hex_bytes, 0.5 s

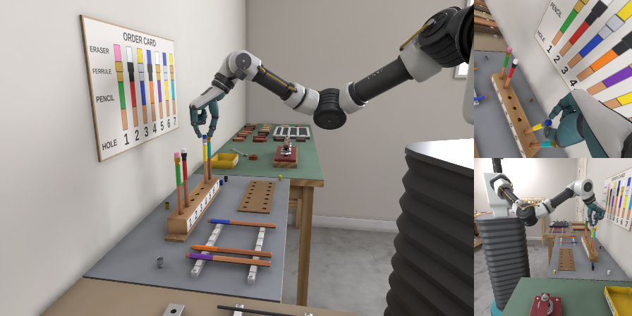R -98 163 903, 0 100 0, -94 0 -33, 7, tips 15 31 125, 16 63 126, 6 44 71, -9 41 63, -21 39 57. Base. Camera 1254, 0 26 97, 100 1 0

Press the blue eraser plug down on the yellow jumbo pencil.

80182276C800800800FFF7FF85D7FF7F97C37F58018018228007FF822800800816800800800
